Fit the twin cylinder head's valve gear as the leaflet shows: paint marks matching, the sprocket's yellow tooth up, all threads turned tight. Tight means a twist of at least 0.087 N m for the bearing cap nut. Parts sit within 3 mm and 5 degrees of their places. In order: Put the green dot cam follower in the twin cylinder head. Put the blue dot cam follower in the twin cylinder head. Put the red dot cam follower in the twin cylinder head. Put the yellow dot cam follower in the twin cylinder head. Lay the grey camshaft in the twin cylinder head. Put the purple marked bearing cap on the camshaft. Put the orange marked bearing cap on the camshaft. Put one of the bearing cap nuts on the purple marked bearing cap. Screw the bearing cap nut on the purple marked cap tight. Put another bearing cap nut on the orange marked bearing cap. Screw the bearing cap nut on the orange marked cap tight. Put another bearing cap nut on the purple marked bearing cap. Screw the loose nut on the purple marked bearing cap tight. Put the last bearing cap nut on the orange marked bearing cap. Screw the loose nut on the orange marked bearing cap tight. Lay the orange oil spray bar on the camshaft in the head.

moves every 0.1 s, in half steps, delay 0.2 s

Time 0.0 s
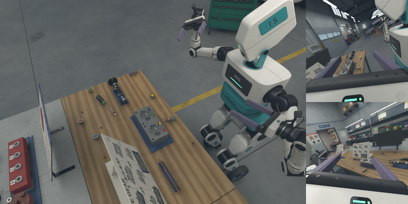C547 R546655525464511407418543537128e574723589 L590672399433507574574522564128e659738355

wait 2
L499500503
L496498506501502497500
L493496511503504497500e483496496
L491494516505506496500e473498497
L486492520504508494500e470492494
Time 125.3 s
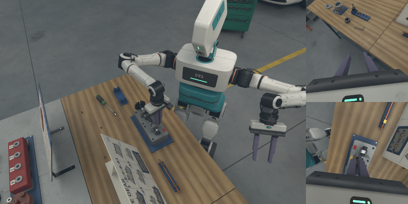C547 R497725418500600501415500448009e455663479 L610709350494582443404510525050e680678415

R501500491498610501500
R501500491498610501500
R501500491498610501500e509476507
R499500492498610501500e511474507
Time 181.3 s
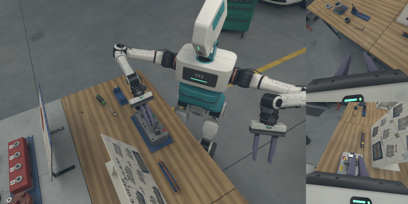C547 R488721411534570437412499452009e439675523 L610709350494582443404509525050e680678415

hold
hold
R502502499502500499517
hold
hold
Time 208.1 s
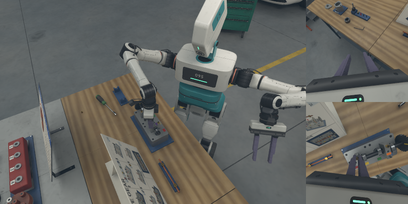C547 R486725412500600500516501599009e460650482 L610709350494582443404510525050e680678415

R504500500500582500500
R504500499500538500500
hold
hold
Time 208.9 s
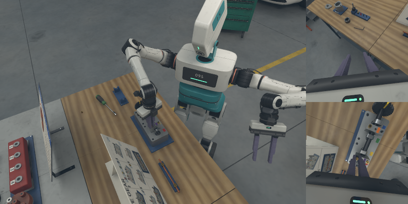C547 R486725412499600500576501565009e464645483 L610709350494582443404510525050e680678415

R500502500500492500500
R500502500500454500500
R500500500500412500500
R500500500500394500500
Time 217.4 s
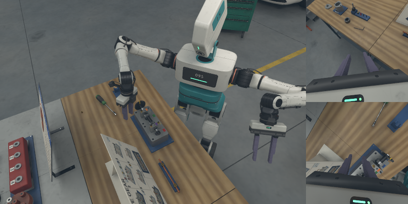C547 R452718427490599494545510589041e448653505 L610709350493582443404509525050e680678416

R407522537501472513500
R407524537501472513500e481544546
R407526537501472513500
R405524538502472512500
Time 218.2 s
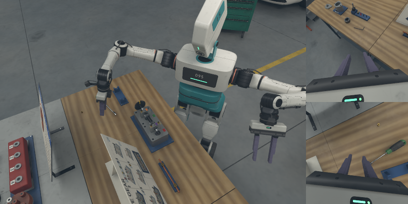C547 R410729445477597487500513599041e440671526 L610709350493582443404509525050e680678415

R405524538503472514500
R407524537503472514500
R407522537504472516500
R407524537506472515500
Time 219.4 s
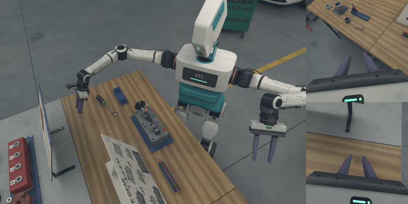C547 R363746464463591480452500587041e439683533 L610709350494582443404509525050e680678415

R508508505500464500500
R508516505498468501500
R506524504498480501500
R503528501
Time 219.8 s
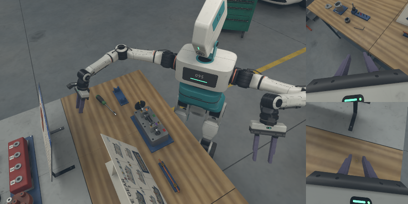C547 R364746465466591475440500580041e439684536 L610709350494582443404509525050e680678415

R503528501500498500500
R501518502
hold
hold
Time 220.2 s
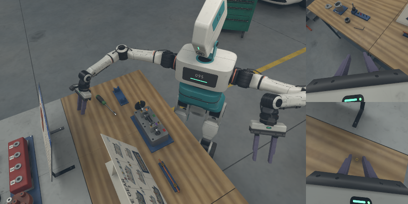C547 R365752465468590471433500574041e439686538 L610709350494582443404509525050e680678415

hold
R500500500500500500460
R500500500500500500460
R500500500500500500460
R500500500500500500464
hold
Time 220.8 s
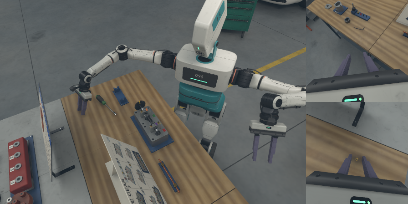C547 R365753465468590471433500574036e439686538 L610709350494582443404510525050e680678415

hold
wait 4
R499484498
R504466499500498500500
R526452495500492500500
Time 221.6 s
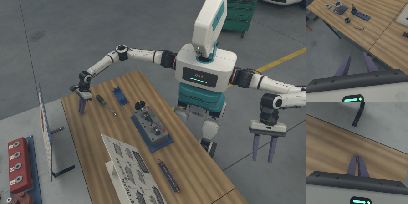C547 R365753465468590471433500574009e439686538 L610709350494582443404510525050e680678415

R550450490500484500500
R572456486502476499500
R588464484501470497500
R596468483499468498500
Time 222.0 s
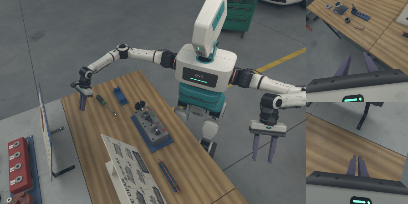C547 R371744464470590469428500570009e440686542 L610709350494582443404510525050e680678415

R598470482501468497500
R598470482501468497500
R598470482501468497500
R598468482501468497500
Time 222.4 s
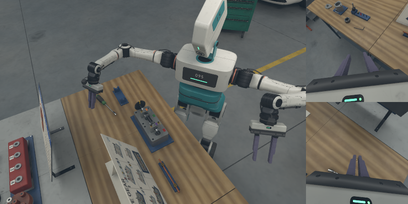C547 R391736460477590464414499551009e443689549 L610709350494582443404510525050e680678415

R598468482501468497500
R598470482499468496500
R598470482499468496500
R598468482501468497500
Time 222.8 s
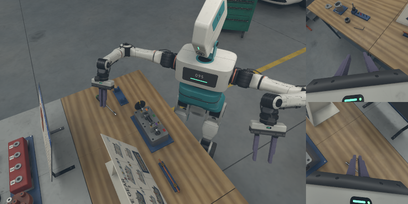C547 R413729456487591460404499529009e444690551 L610709350494582443404510525050e680678415

R598468482502468499500
R598468482499468498500
R597470485501468497500
R597472485501468497500e494470479 Le501500502
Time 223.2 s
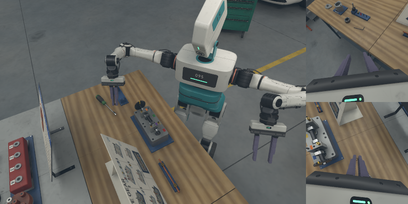C547 R434721452497591458400499505009e443688549 L610709350494582443404510525050e680678415

R599474484499468498500
R599478484499468498500
R601486483501468497500
R599494484499468498500
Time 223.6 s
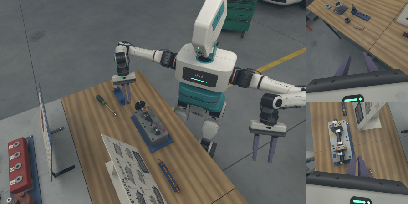C547 R456715448508591458402500481009e442683545 L610709350494582443404510525050e680678415

R593504486499470498500e499468468
R567520492499478498500
R538532494499486498500
R516524498499492498500
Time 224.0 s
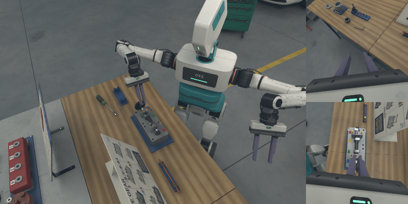C547 R478714444517591462409500458009e441675537 L610709350494582443404510525050e680678415

hold
hold
hold
hold
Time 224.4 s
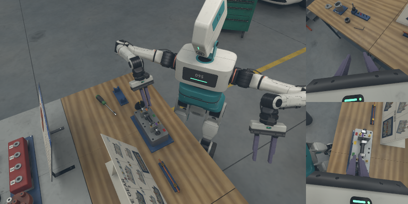C547 R483718444521591463412500452009e440675535 L610709350494582443404510525050e680678415

R497500499
hold
hold
hold
R500504500
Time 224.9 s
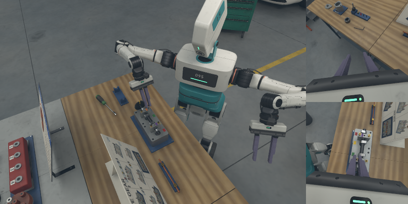C547 R483718443521591463412500452009e440675535 L610709350494582443404510525050e680678415

R500510500
R501514502
R501514502
R501516502
R500516500
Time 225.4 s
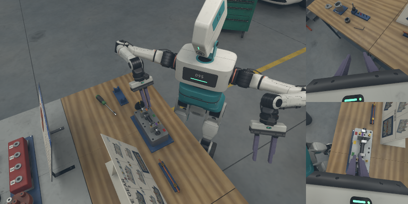C547 R483720443521591463412500452009e440676536 L610709350494582443404509525050e680678415

R500510500
hold
hold
R500502500500500500517
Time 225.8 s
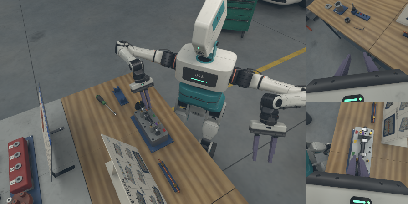C547 R483723444521591463412500452009e440677536 L610709350494582443404509525050e680678415

hold
hold
hold
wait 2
R500500500
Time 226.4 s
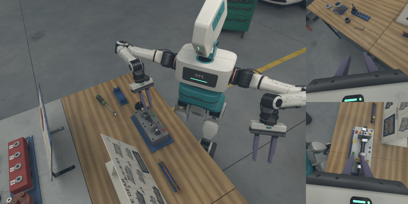C547 R483723444521591463412500452026e440677536 L610709350494582443404509525050e680678415

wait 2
R501494502505474502500
R502490506509450507500
R504490505510442509500
R504492505508440510500
R502494506506440511500e503472458
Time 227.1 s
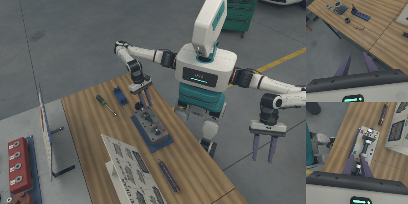C547 R483722444525593473427500432026e440675533 L610709350494582443404510525050e680678415

R500496504506440511500
R499498503504440511500
R501500502502440512500
R499502503501440513500
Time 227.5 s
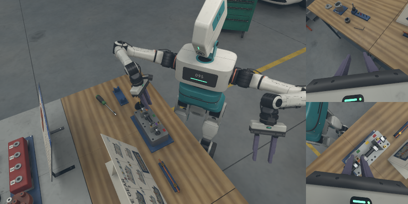C547 R483720445527596491466500406026e440669523 L610709350494582443404510525050e680678415

R498502501501440513500e508482465
R497504499499442513500
R496504500496442512500
R496506501496440512500
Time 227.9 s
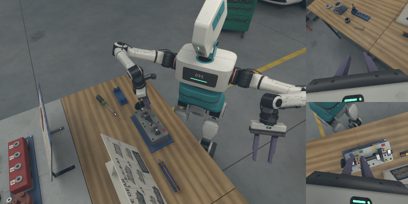C547 R483721446519598502512500401026e441666513 L610709350494582443404510525050e680678415

R497506499496440512500
R497508499493442511500e504496488
R497508499491442510500e501498497
R497508497490440508500e498504501
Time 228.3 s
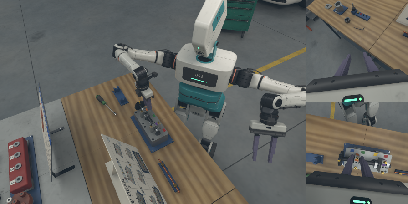C547 R483722445508600505555500416026e442665508 L610709350494582443404510525050e680678415

R497510497492444507500e497506503
R497506499495466504500
hold
hold
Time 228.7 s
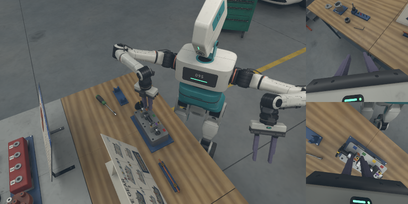C547 R482724445500600501585500447026e442666508 L610709350494582443404510525050e680678415

hold
hold
hold
R503500501
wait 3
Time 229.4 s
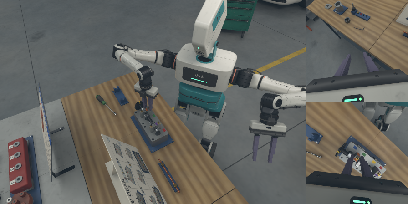C547 R482724445500600500585500448026e442666508 L610709350494582443404509525050e680678415

R500500500500500500474
hold
hold
hold
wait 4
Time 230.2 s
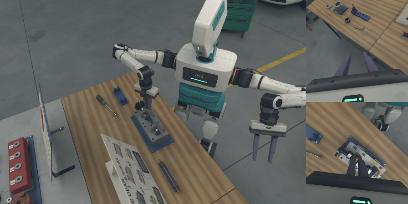C547 R482724445500600500585500448009e442666508 L610709350494582443404509525050e680678415

R498500501500524500500
R498502501500568500500
R498502501501596502500e503488503
R498502501501606502500
R498502501500608500500e506484504
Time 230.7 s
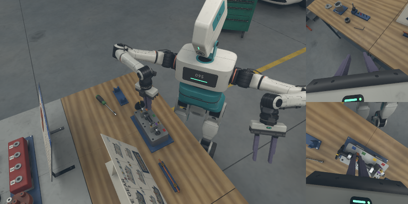C547 R482724445500600500570500429009e442666508 L610709350494582443404509525050e680678415

R498502501500606500500
R498502501500606500500
R498502501502606499500e506486504
R499502503503606501500
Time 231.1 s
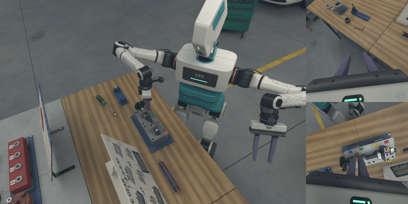C547 R482724445500600500497500400009e443662509 L610709350494582443404509525050e680678415

R499502503501608502500
R499502503500608500500e507484506
R499502503502606499500
R499502503503606501500
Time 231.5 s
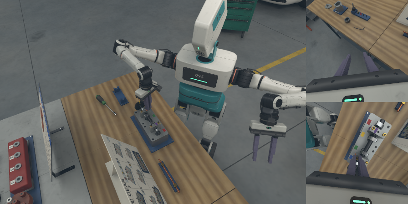C547 R482724445500600500425500434009e444660510 L610709350494582443404509525050e680678415

R499502503503606501500e508480505
R499502503500606500500
R500502504500608500500
R500502504502606499500e511478502
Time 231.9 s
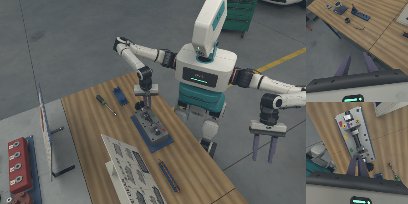C547 R482724445500600500400500510009e446656511 L610709350494582443404510525050e680678415

R501504504502606499500
R501504502503606501500
R501504502502604499500e504496499
R501504502502606499500
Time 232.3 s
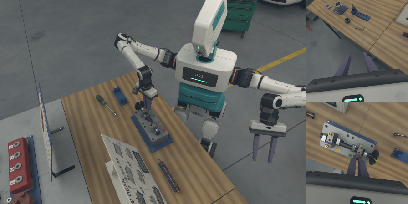C547 R482724445500600499440501580009e448651512 L610709350494582443404510525050e680678415

R501504502502606499500e499502498
R501504502502606499500
R501504502500606500500
R501504502500580500500
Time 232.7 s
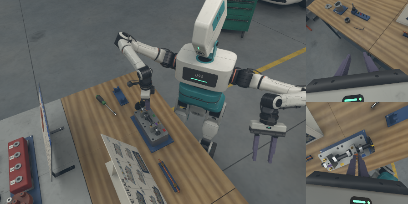C547 R482724445500600500517500599009e449650512 L610709350494582443404509525050e680678415

R501504502502536499500
R500504500502510499500
hold
hold
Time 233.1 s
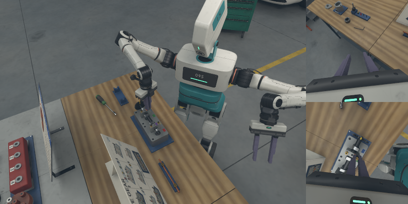C547 R482724445500600500567500574009e450648513 L610709350494582443404509525050e680678415

R500504500500498500510
R500504500500498500509
hold
hold
hold
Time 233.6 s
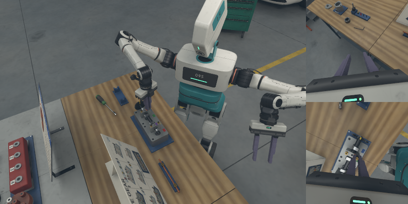C547 R482724445500600500568500573010e450648513 L610709350494582443404509525050e680678415

hold
R500500500500474500500
R500500500500430500500
R500500500500402500500
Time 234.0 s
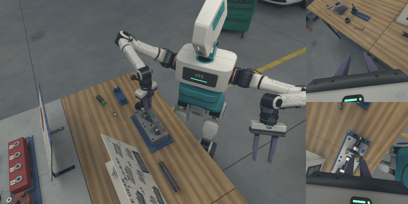C547 R482725445500600500566500575018e450649513 L610709350494582443404509525050e680678415

R500500500500394500500
R500500500500392500500e490516497
R500500500500392500500
R502500499500392500500
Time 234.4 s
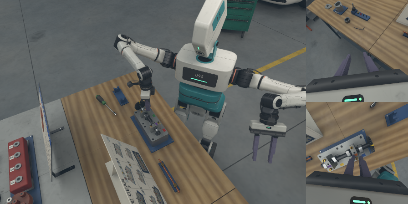C547 R482725445500600500498500600018e447653511 L610709350494582443404509525050e680678415

R500500500499392498500
R498500501499392498500e494514500
R500500500498392501500
R502500499498392501500
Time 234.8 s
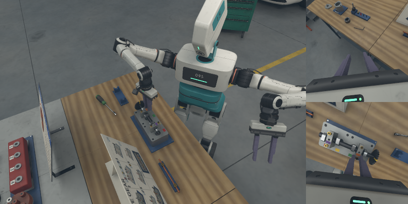C547 R482725445500600500424500565018e445657510 L610709350494582443404510525050e680678415

R500500500500392500500
R498500501500392500500e496512495
R500500500500392500500
R500500500500392500500
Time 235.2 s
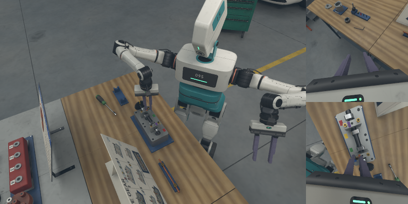C547 R482724445500600500401500487018e444661510 L610709350494582443404509525050e680678415

R500500500500392500500e497512497
R500500500500392500500
R500500500502392499500
R500502500502392499500e496510495
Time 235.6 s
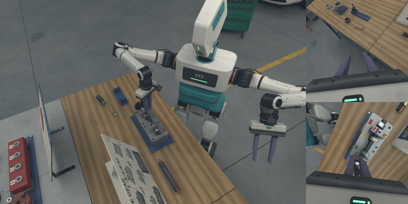C547 R482724445500600500443500418018e443663509 L610709350494582443404510525050e680678415

R500502500500392500500
R500500500500392500500
R500500500500392500500e497512497
R500500500499392498500
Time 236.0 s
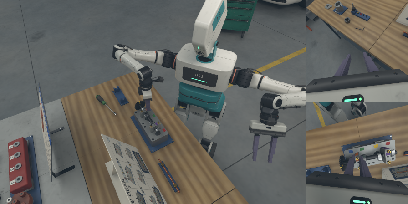C547 R482725445500600500523500403018e442666508 L610709350494582443404510525050e680678415

R500500500500392500500
R500500500500418500500e500504496
R502500499500462500500
hold
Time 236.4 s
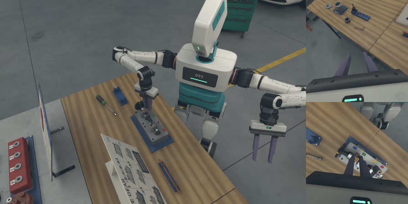C547 R482725445500600500586500450018e441670507 L610709350494582443404510525050e680678415

hold
R500500500500500500482
hold
hold
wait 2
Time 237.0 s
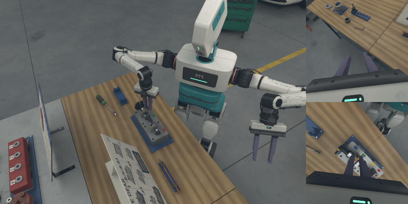C547 R482725445500600500591500458018e441669507 L610709350494582443404509525050e680678415

hold
R498500501500526500500
R498500501500570500500
R498500501500598500500
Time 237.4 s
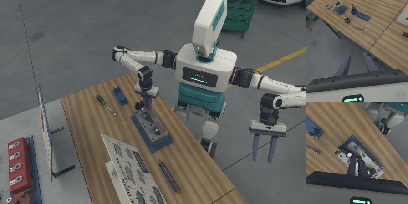C547 R482725445500600500590500456009e441669507 L610709350494582443404509525050e680678415

R498500501500608500500e504484505
R498500501501610502500
R498500501503608501500
R498500501502608499500e504486505
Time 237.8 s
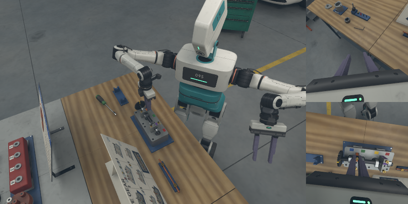C547 R482725445500600500536500407009e442668508 L610709350494582443404509525050e680678415

R498500501500610500500
R499500503501610502500
R499500503501608502500e504486505
R499500503501608502500
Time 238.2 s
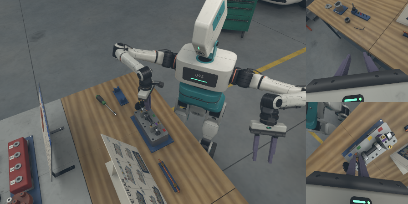C547 R482725445500600500455500411009e442665508 L610709350494582443404509525050e680678415

R499500503503610501500e506484504
R499500503502610499500
R499500503500608500500
R499500503501608502500e506482504
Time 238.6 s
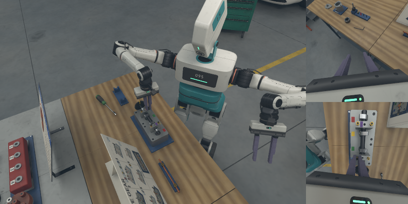C547 R482725445500600500403500474009e443662509 L610709350494582443404509525050e680678415

R499500503502610499500
R499500503502610499500e508480505
R501500502503608501500
R501500502501608502500
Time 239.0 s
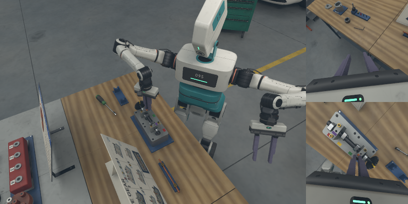C547 R482725445501600500416501554009e444659510 L610709350494582443404509525050e680678415

R501500502500608500500
R501500502500608500500e510478505
R501500502502608499500
R501500502502608499500
